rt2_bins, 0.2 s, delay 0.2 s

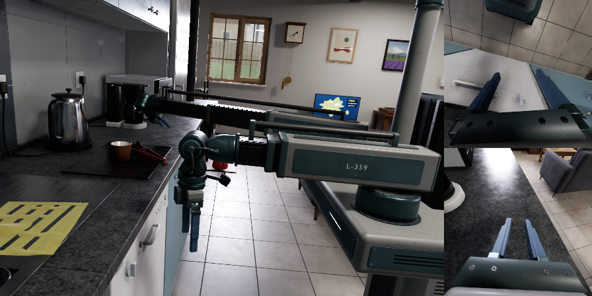R 756 -727 947, -25 -80 -55, -95 30 0, 29. L 504 146 840, 0 0 -100, -36 93 0, 80. Camera 425 864 1267, 2 -97 -25, -100 -4 8

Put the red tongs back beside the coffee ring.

0 126 157 133 123 128 157 51 128 128 128 128 128 128 0
